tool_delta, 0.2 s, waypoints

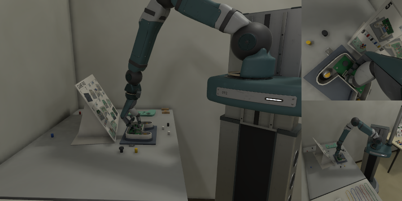R -69 346 940, 51 86 6, -86 50 6, 2, tips 15 34 123, 16 58 124, 7 45 63. Base. Camera 1178, 0 23 97, 100 1 0

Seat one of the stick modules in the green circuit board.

R500502503500500500498t501506498i501494498m500500501 B500500500
